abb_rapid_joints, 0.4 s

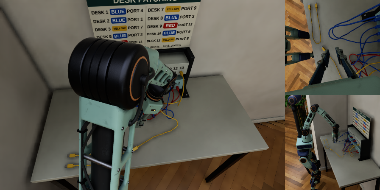R joints 8 24 -15 114 27 57 -141, 424 -62 156, -6 32 -95, 98 20 1, 27. Torso joints 402. Base. Camera 23 -75 820, 64 -1 -77, 1 -100 2
MoveAbsJ [7.5,24.0,-15.2,113.9,26.9,56.6,-141.2], vmax, fine, tool0;
g_MoveTo 27.0;
Set_torso [401.7];
Set_base [0.0,0.0,0.0];

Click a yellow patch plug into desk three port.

MoveAbsJ [9.1,26.6,-11.7,119.8,22.8,50.2,-156.1], vmax, fine, tool0;
Set_base [0.3,0.0,0.0];
